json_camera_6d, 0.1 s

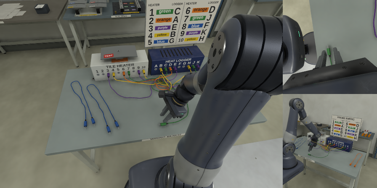R 111 112 670, -36 67 65, -29 -74 60, 25. Base. Head -9 50. Camera 648, 1 -64 -77
{"arm": {"position": [0.111, 0.112, 0.670], "rotation": [-0.884, -0.030, -0.466, -0.293, -0.741, 0.605], "gripper": 0.025}, "base": [0.000, 0.000, 0.000], "head": [-0.151, 0.879]}

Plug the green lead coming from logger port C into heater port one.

{"arm": {"position": [0.117, 0.118, 0.670], "rotation": [-0.882, -0.014, -0.471, -0.313, -0.730, 0.608], "gripper": 0.025}, "base": [0.000, 0.000, 0.000], "head": [-0.151, 0.879]}
